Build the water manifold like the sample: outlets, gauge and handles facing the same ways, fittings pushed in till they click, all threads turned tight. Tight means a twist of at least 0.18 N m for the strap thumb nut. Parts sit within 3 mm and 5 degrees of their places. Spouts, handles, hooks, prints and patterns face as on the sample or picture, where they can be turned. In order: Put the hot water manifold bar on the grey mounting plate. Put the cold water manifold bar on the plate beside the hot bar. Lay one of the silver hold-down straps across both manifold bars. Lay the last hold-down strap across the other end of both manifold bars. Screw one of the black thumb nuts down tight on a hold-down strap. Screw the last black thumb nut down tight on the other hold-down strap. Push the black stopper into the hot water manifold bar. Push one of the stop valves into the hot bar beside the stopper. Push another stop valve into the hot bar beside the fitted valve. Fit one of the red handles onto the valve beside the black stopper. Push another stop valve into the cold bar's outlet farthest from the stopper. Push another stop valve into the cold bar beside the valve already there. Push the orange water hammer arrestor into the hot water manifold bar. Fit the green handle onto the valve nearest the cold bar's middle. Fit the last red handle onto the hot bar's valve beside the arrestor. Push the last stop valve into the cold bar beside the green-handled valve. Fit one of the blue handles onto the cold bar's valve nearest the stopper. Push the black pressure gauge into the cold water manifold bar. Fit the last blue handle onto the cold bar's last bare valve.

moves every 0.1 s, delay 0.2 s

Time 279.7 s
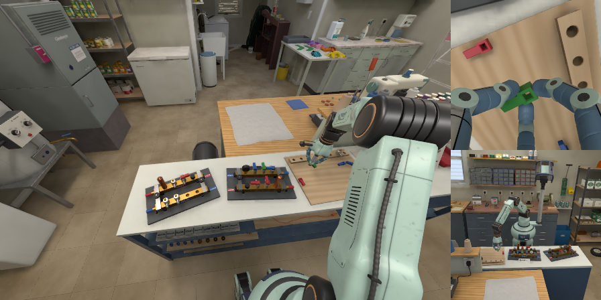C547 R611649372500600501565499576018t500483646i515508647m486509647e578540305 E494547

R441497485499499501500m507495497
R441499485
R441499485
R441499484500499501500m507495496
R441499484
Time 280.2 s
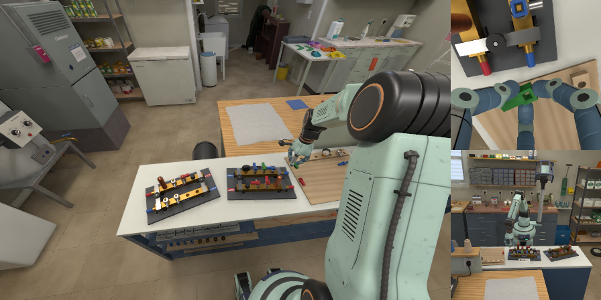C547 R581643364500600501565499576017t500484646i514508646m485508647e562528297 E494547

R441498485
R441498485499499501500
R442499485
R442499485500499500500
R441499485
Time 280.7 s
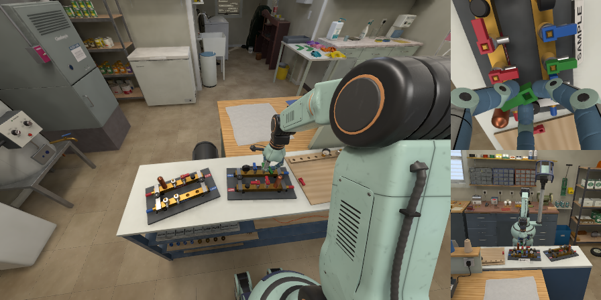C547 R551642357500600501564499577017t500484646i514508646m485508647e549522291 E494547

R441499485500499501500
R441498484
R442498485500499501500
R441499485
R441499485499499501500
